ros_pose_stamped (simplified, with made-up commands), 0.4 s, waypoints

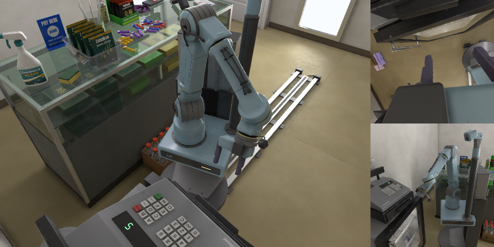R 368 285 140, 52 -3 -85, -31 -94 -16, 72. Base. Camera 885 341 827, -66 -29 -70, -39 92 -1
pose: {position: {x: 0.3676, y: 0.2849, z: 0.1403}, orientation: {x: -0.947, y: 0.174, z: -0.269, w: 0.033}}
gripper: {position: 0.0720}
base: {forward: 0.0000, left: 0.0000, turn_left: 0.000}

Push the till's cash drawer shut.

finished: true
